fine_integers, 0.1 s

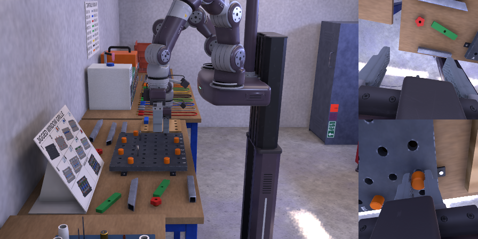R 288 -214 64, 0 0 -100, 0 -100 0, 23. L 322 433 301, 0 0 -100, 0 -100 0, 94. Base. Camera 309 1671 692, -4 -96 -29, -100 4 2
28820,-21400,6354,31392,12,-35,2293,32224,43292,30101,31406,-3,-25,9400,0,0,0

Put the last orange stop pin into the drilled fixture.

28830,-21420,5692,31415,24,-14,0,32244,43299,30085,31408,-2,-14,9400,-15,-3,3
